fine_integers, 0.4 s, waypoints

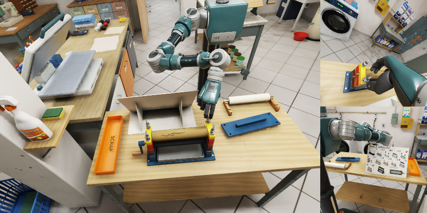R 598 -129 1086, 5 -3 -100, 91 -42 6, 35, tips 15 22 125, 24 71 125, 6 71 125, -9 41 66, -21 39 60. Base. Camera 1090 -277 1630, -70 -10 -71, -4 99 -10
59814,-12917,108580,26051,16670,434,3452,1498,2186,12456,2360,7138,12539,642,7140,12535,-943,4056,6614,-2079,3880,5963,0,0,0

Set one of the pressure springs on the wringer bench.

59794,-12907,104579,26131,16563,435,3475,1507,2153,12461,2384,7119,12561,640,7157,12541,-947,4066,6623,-2059,3870,5960,1,0,-2
